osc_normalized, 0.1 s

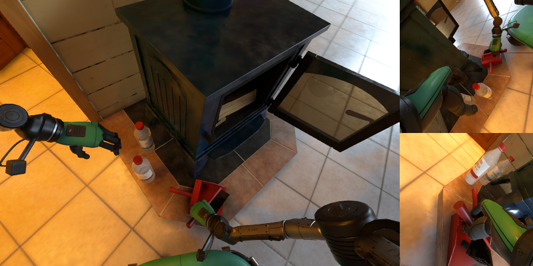R 354 -84 151, 4 -5 -100, 78 63 0, 0, tips 14 39 123, 18 48 124, 6 45 61, -10 43 56, -22 42 51. L 543 208 457, 0 0 -100, -9 100 0, 70, tips 15 -4 124, 21 -89 125, 4 -89 125, -12 -90 122, -26 -88 109. Camera 296 -15 978, 48 -14 -87, -15 -99 8

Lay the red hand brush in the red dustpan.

[0.000, 0.000, 0.000, 0.000, 0.000, 0.000, 1.00, 0.000, 0.000, 0.000, 0.000, 0.000, 0.000, 0.000, 0.000, 0.000, 0.000, 0.000, 0.000, 0.000, 0.000, 0.000, 0.000, 0.000, 0.000, 0.000, 0.000, 0.000, -0.45, 0.000, 0.000, 0.000, 0.000, 0.000, 0.000, 0.000, 0.000, 0.000, 0.000, 0.000, 0.000, 0.000, 0.000, 0.000]
